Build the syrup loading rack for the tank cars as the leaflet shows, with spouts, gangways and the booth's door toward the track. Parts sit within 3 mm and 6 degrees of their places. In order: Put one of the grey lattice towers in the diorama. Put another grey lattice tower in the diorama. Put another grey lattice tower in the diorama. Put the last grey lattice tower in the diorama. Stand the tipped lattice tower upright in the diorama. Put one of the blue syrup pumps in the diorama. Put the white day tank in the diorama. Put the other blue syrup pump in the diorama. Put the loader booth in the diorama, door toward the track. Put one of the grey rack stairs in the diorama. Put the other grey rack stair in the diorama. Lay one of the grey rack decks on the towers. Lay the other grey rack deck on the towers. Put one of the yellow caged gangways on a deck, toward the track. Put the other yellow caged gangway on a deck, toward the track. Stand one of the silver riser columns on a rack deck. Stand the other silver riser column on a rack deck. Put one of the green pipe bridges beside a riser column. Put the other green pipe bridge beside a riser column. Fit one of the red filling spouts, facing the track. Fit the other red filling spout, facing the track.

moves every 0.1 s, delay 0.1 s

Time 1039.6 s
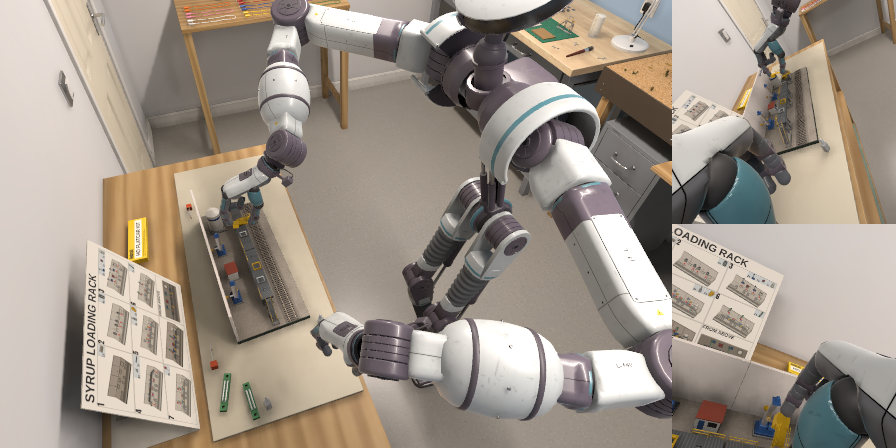C547 R431734468485597483402483488023t521527653i522586655m509555585e468647590 L499719357499600500567500426051t522478653i530407655m506406655e625671323

R525502461497490501500e491506474
R522505465497491501500e492507476
R518513472498493500500e494512479
R513518479498495500500e496516483
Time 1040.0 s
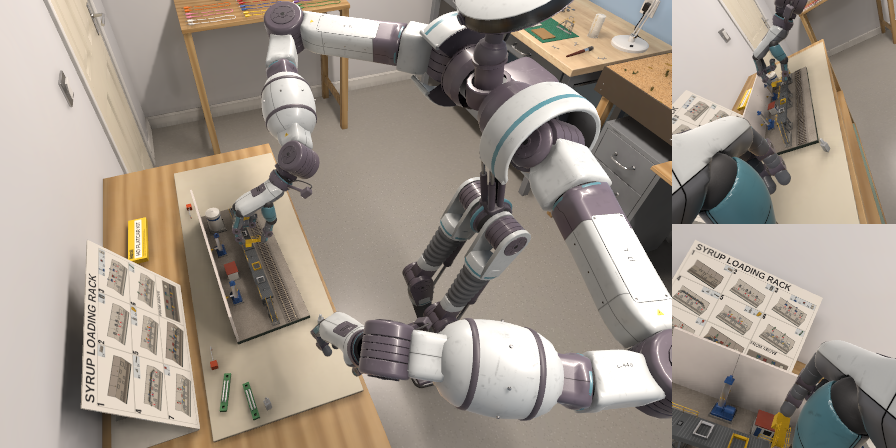C547 R441735451486597478405481474023t521527653i522586655m509555585e464648579 L500719357500600500567500426051t522478653i530407655m506406655e625672323

R507522488e498516489
R504523495499499500500e498516494
R501514499
hold
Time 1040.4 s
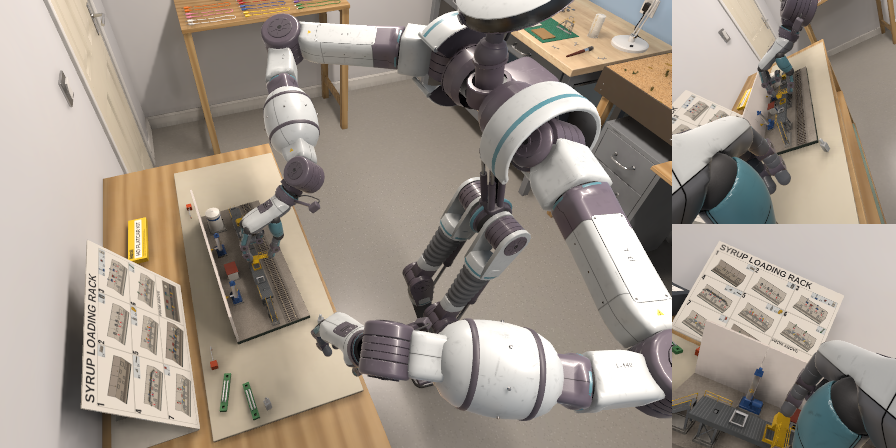C547 R445743445487596476407480470023t521527653i522586655m509555585e463654573 L500719357500600500567500426051t522478653i530407655m506406655e625672323

hold
R500500500
hold
hold
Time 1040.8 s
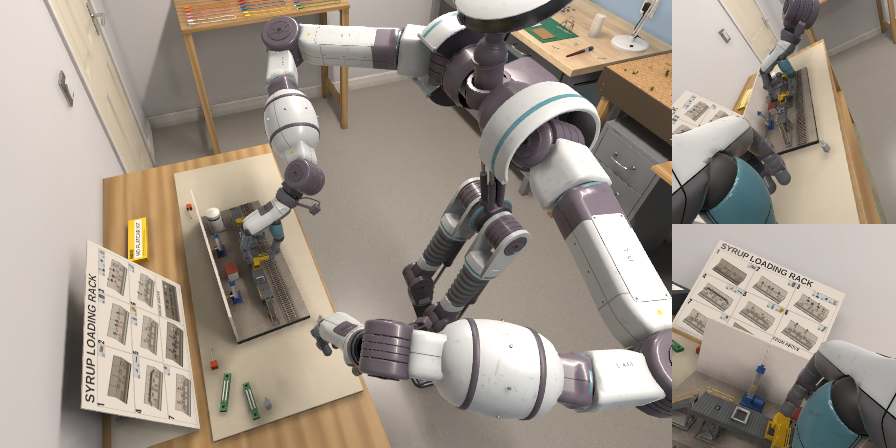C547 R445744445487596476407480470023t521527653i522586655m509555585e462656573 L500719357499600500567500426051t522478653i530407655m506406655e625671323

R500501500500499500500
R500502499
R500504500
R500505500
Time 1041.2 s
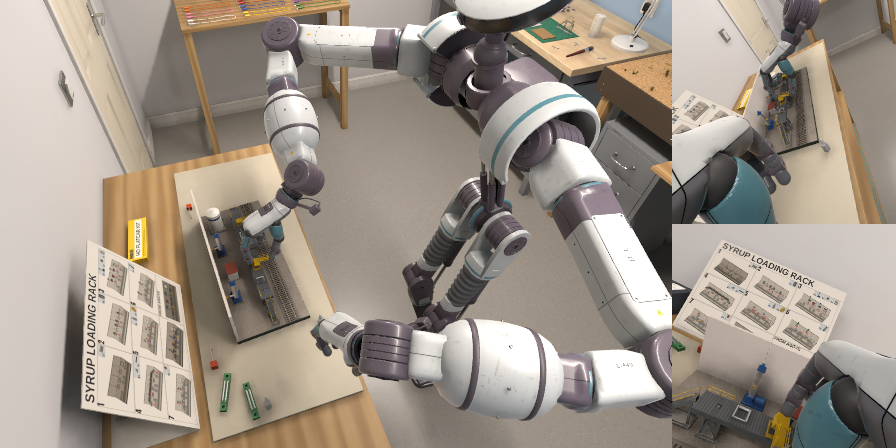C547 R445745445487596476407480470023t521527653i522586655m509555585e462656573 L500719357499600500567500426051t522478653i530407655m506406655e625671323

R500505500
R500504500
hold
R500501502
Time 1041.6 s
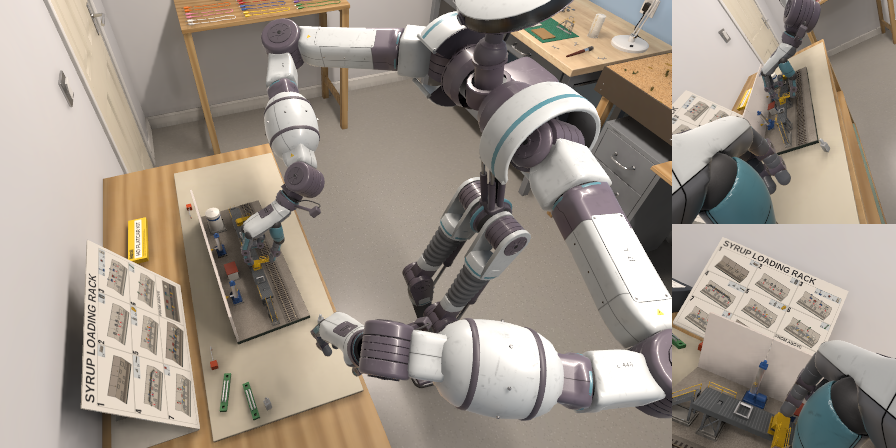C547 R445747445487596476407480470023t521527653i522586655m509555585e462657573 L500719357499600500567500426051t522478653i530407655m506406655e625671323

R500500503
R501500502501500500500
R500500499507500498500e496486487
R498500496514500495500
